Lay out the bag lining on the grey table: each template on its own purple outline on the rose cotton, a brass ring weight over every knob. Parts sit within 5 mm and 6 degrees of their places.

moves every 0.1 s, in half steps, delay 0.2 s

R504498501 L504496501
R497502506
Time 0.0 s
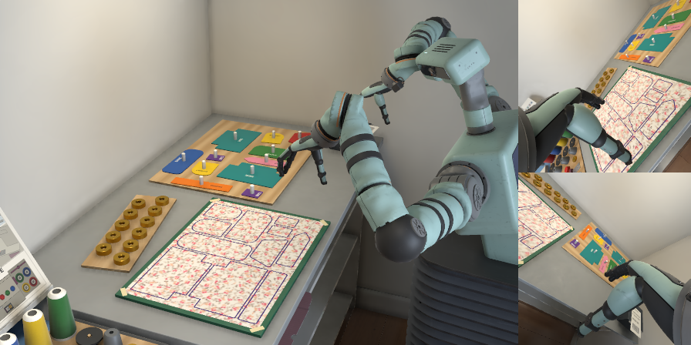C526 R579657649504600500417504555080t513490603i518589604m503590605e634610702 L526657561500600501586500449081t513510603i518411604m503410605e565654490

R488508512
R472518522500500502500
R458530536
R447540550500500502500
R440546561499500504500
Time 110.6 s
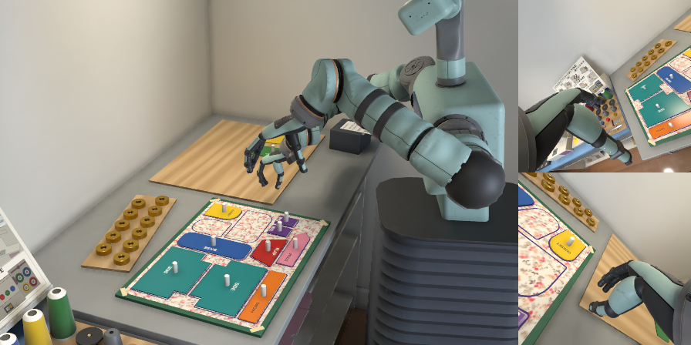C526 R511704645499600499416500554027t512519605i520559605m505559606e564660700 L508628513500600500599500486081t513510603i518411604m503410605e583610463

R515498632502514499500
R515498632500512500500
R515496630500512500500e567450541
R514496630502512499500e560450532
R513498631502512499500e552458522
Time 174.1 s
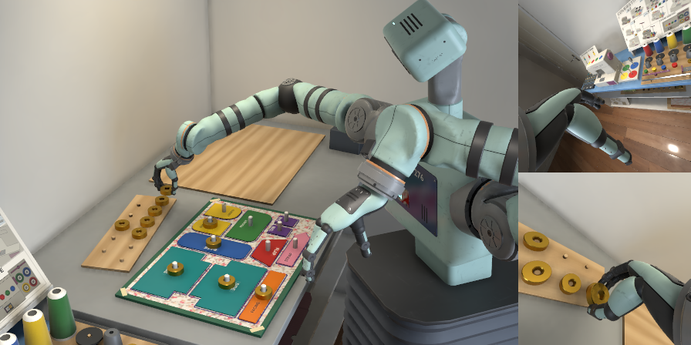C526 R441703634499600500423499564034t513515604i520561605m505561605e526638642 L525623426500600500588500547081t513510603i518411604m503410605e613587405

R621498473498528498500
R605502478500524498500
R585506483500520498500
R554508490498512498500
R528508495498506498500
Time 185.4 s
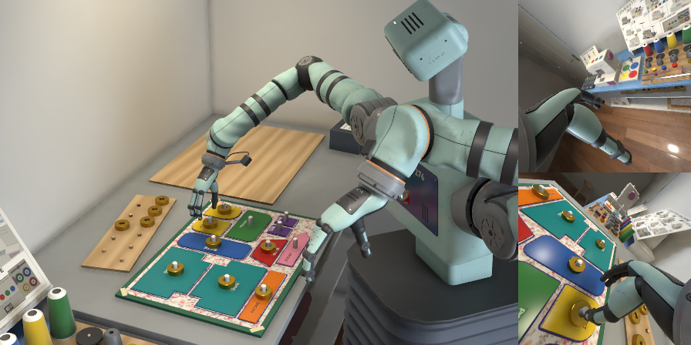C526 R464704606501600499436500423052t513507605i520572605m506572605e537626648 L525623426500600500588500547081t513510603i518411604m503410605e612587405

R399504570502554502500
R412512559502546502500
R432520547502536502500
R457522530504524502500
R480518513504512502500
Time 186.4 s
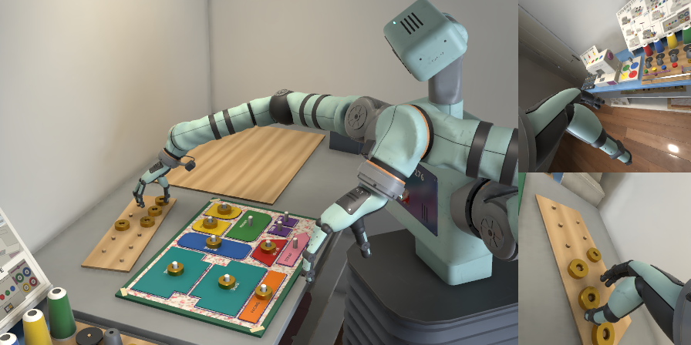C526 R429710628501600500404501473052t513507605i520572605m506572605e521644637 L524623426500600500588500547081t513510603i518411604m503410605e613587405

Re504516500
Re506534498
Re508542494
R502496500e508544490
Re506548488
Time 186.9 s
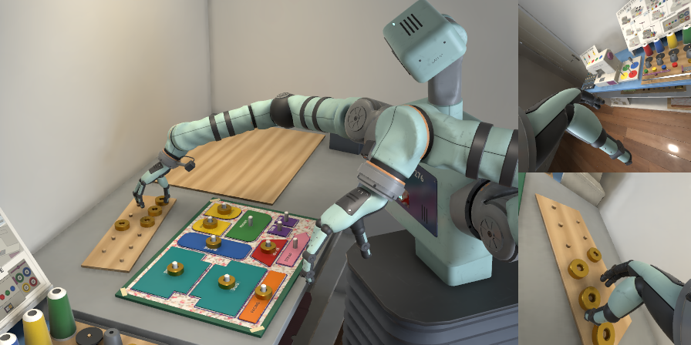C526 R429710628501600500404501473052t513507605i520572605m506572605e522648637 L524623426500600500588500547081t513510603i518411604m503410605e612588405

Re503550484
Re501550478
R502496500e499542478
Re499524486
hold
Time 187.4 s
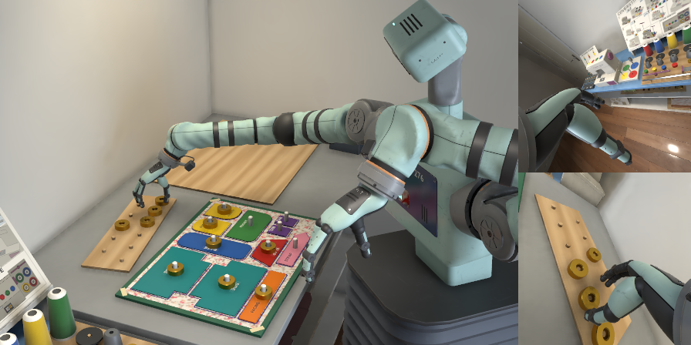C526 R429710628501600500404501473052t513507605i520572605m506572605e524662633 L524623426500600500588500547081t513510603i518411604m503410605e612587405

hold
R502498498i500499500
R502510498500500502500t500505500i500495500m500495500
R502522496
R502524498t500505500i500495500m500495500
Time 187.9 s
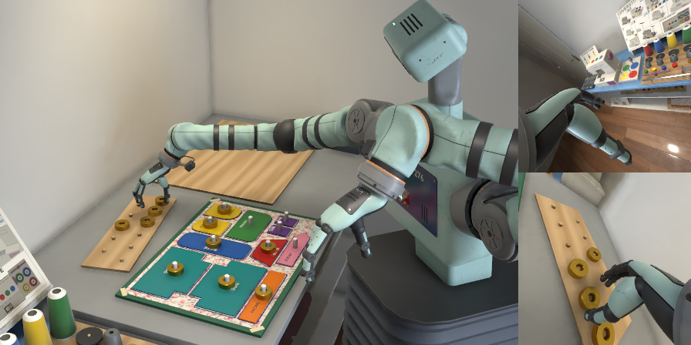C526 R429710628500600500404500473052t513507605i520571605m506572605e524663632 L524623426500600500588500547081t513510603i518411604m503410605e612587405

R504522500t500504500i500495500m500495500
R504512498t500504500i500495500m500495500
Rt500504500i500495500m500495500
Rt500504500i500495500m500495500
Rt500501500i499500500m499500500
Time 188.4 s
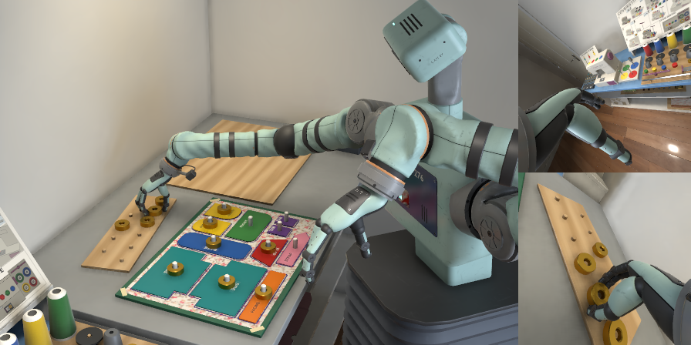C526 R429716628500600500404500473037t513513605i520563605m506563605e524666631 L524623426500600500588500547081t513510603i518411604m503410605e612587405

Rt500505499i499499499m500499499
Rt501509498i499497499m500497499
R502494500t501511498i500495499m500495499
R502482500
R502466500t500510499i499494500m500494499
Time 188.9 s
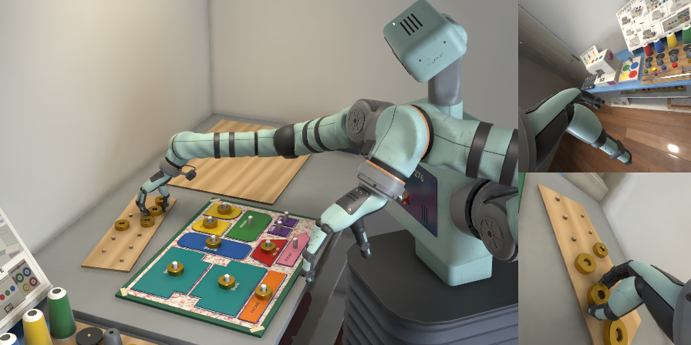C526 R429716628500600500404500473035t513515604i520562605m506562605e524666631 L524623426500600500588500547081t513510603i518411604m503410605e612587405

R510450498
R522442493498498500500i499494499
R549450484498492500500t500511498
R579466473500488500500
R609482464500484500500
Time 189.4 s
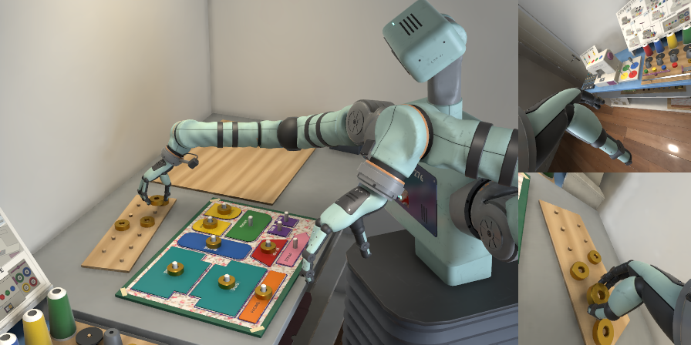C526 R432706627500600500404500472034t513515605i520561605m506561605e526662635 L524623426500600500588500547081t513510603i518411604m503410605e612587405

R626492459500482500500
R634496455498482498500e609490536
R636498453498480498500e609496524
R634500455500480498500
R630500457498482498500
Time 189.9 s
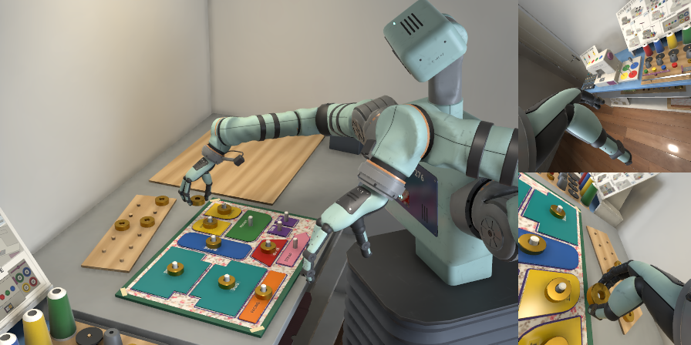C526 R464703618499600500409499458034t512515604i520561605m506561605e552658649 L525623426500600500588500547081t513510603i518411604m503410605e612587405

R615502464498484498500
R591506470500486498500
R557508480
R530508491498496498500
R512504498
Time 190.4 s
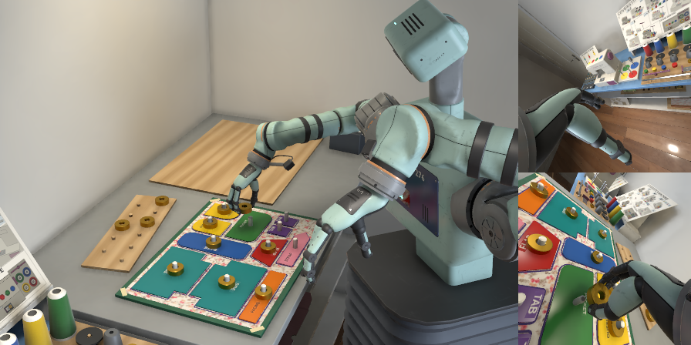C526 R494705609499600500417500445034t512515604i520561605m506561605e578656651 L525623426500600500588500547081t513510603i518411604m503410605e612587405

hold
hold
hold
R504504498
R504514498
R502522498
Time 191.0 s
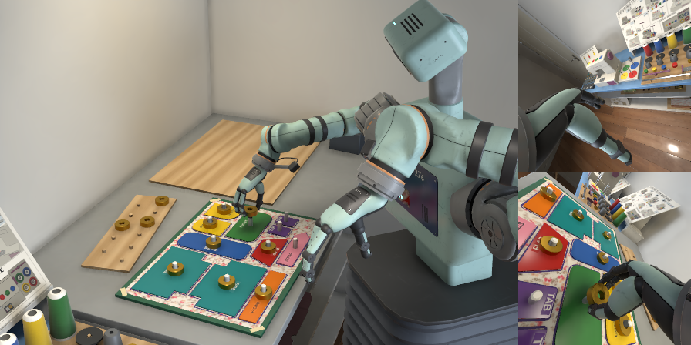C526 R496706608500600500417500444034t512515604i520561605m506561605e581657651 L524623426500600500588500547081t513510603i518411604m503410605e612587405

R502526500e504524490
R502528500
R502526500
R502514500
hold
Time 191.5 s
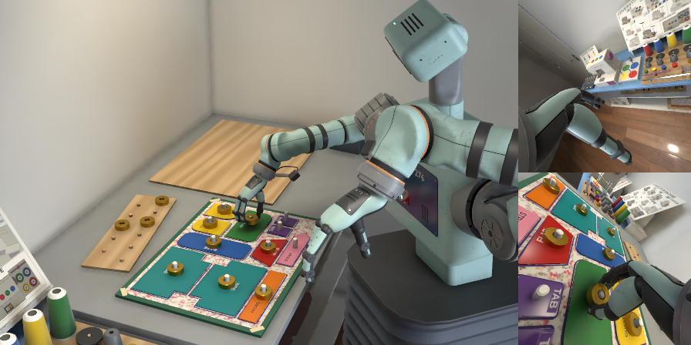C526 R496713608500600499417500444034t512515604i520561605m506561605e582662649 L524623426500600500588500547081t513510603i518411604m503410605e612587405

R502498500502500500500
R502498500
hold
Rt501508499i500496500m500496499
Rt500503500i500499500m500499500
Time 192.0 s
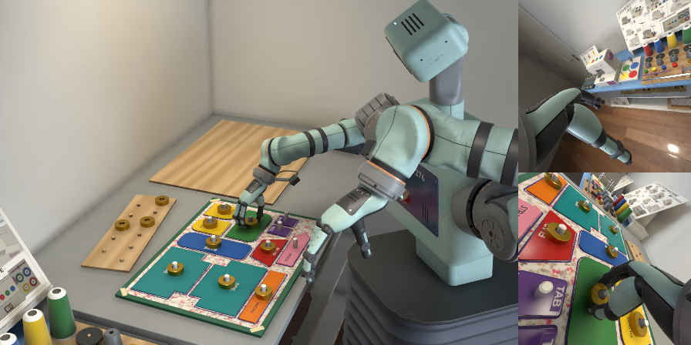C526 R496715608500600500417500444034t512515604i520561605m506561605e582663648 L524623426500600500588500547081t513510603i518411604m503410605e612587405

R502500500t500499500i500501500m500501500
Rt500499500m500501500
Rt500498500i500502500m500502500
Rt500498500i500503500m500503500
R502498502t500494500i500507500m500508500
R502486502t500492500i500511500m500511500
R500470500t500493500i499510500m500510500
R496454502t500498500i500504500m500504500
R488448508500502502500i500499500m500499500
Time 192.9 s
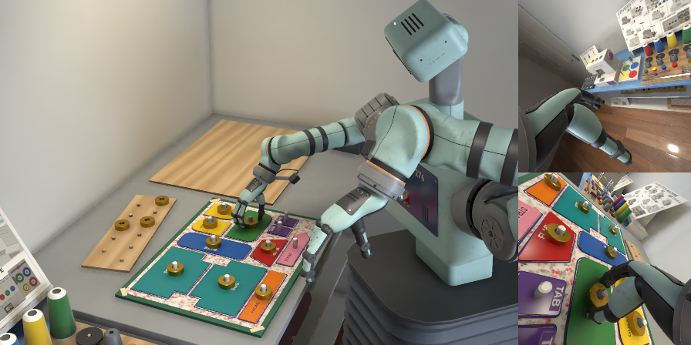C526 R496713608500600500417500444051t512507605i520571605m505571605e582662648 L524623426500600500588500547081t513510603i518411604m503410605e612587405

R465458521498508502500
R441472534500512500500
R420486547500516500500t501501500e438498506
R406496558500518500500e428506501
R400496562500520500500e422504497
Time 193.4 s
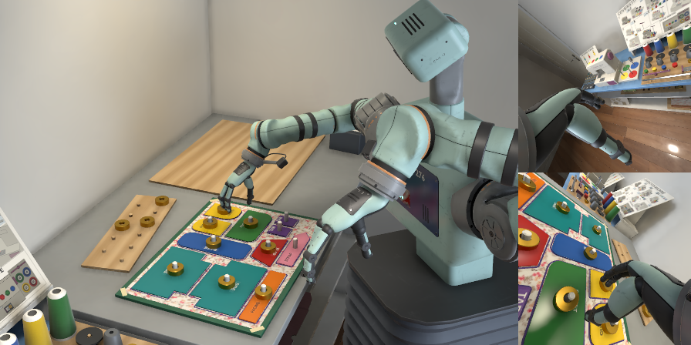C526 R486704614500600500414500449053t512506605i520572605m505572605e575656652 L525623426500600500588500547081t513510603i518411604m503410605e612587405

R398496562500520502500e418504491
R398496560502520502500e415506485
R400496560502522502500e413508479
R400498560502522502500e409512472
R402502560502520502500
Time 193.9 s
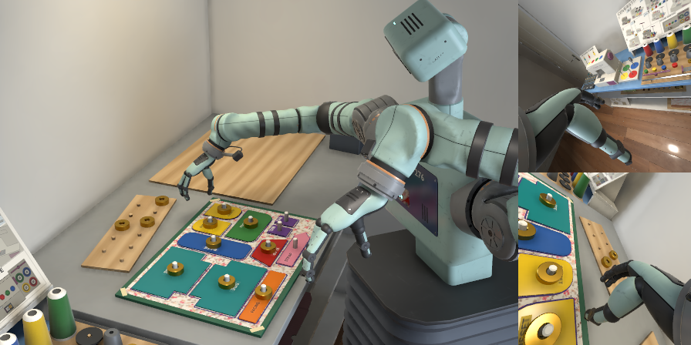C526 R457704629501600499406500466052t513507605i520572605m505572605e553657649 L524623426500600500588500547081t513510603i518411604m503410605e612587405

R414512551502516502500
R433520539502514502500
R459522524502510502500
R480518511
R496510502
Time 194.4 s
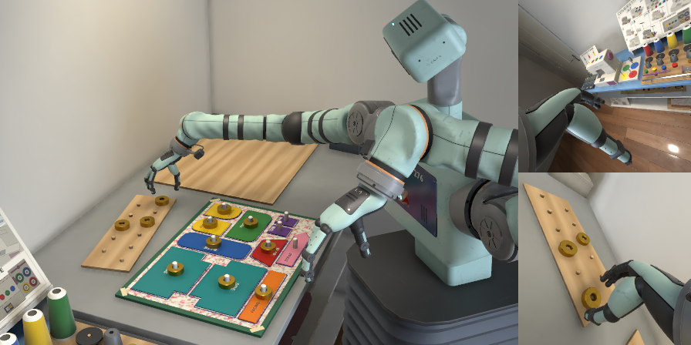C526 R434707642501600499402500481052t513507605i520572605m505572605e530660639 L524623426500600500588500547081t513510603i518411604m503410605e612587405

hold
R502498498
hold
R502498498t500503500i500497500m500497500
R502510496502500500500t500505500i500495500m500495500
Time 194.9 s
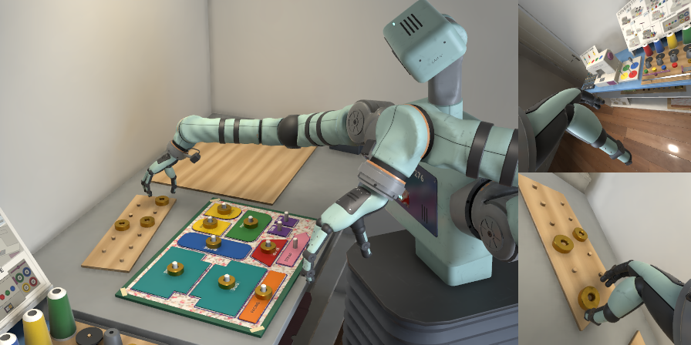C526 R433710643500600499402500482052t513507605i520572605m505572605e526661636 L525623426500600500588500547081t513510603i518411604m503410605e612587405

R502522496i500495500m500495500
R502524496t500505500i500495500m500495500
R502522498t500504500i500495500m500495500
R502512498t500504500i500495500m500495500
Rt500504500i500495500m500495500
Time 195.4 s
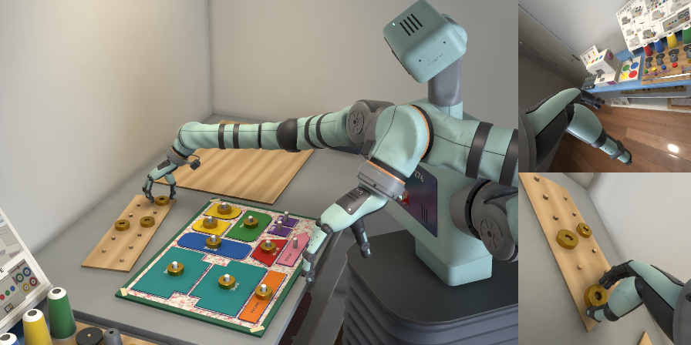C526 R432716643500600500402500482039t513513605i520565605m505565605e526664634 L524623426500600500588500547081t513510603i518411604m503410605e612587405

Rt500499500i500495500m500495500
Rt500503500i500499500m500499500
Rt500508499i499498499m500498499
Rt501513498i499497499m500497499
R502494500i499496499
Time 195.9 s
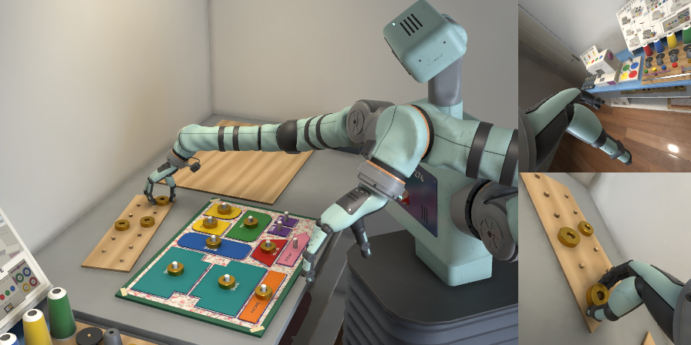C526 R432716642500600500402500482036t513513605i520561606m505561605e526664634 L524623426500600500588500547081t513510603i518411604m503410605e612587405

R502482500t501512498i500494499m500494498
R504466500i500493499
R510450498
R520440493500496500500
R545450482500486500500
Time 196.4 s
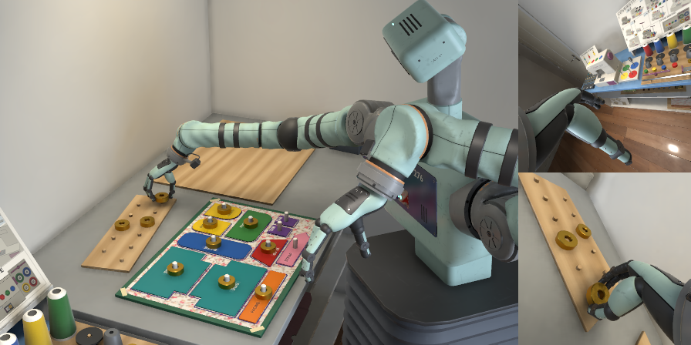C526 R433710643500600500402500482034t513515604i520561605m506561605e528661636 L524623426500600500588500547081t513510603i518411604m503410605e612587405

R573468473498478500500
R599482464498470500500
R616492457498466500500
R624496455500464500500
R626498453500462498500e603502518
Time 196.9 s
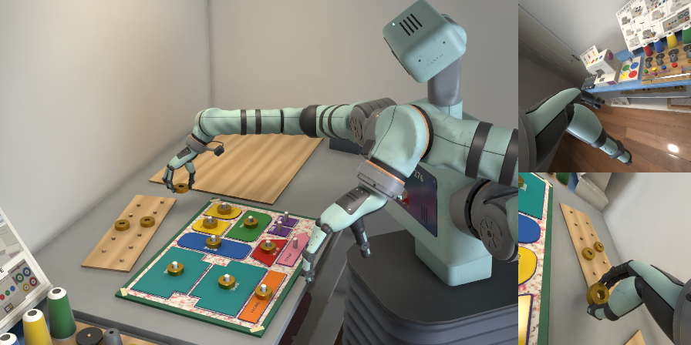C526 R451703637499600501407500464034t513515604i520561605m506561605e542658646 L524623426500600500588500547081t513510603i518411604m503410605e612587405

R626498453498462498500
R626496455498462498500
R626496455498462498500
R624498455498462498500
R624498455500462498500
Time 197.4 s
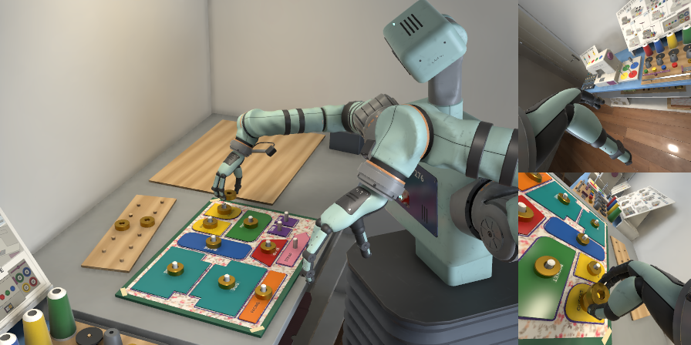C526 R485703626499600501424500435034t513515604i520561605m506561605e571657651 L524623426500600500588499547081t513510603i518411604m503410605e612587405

R620498457500464498500
R605502462498470498500
R585508469498474498500
R553508482498482498500
R526508491
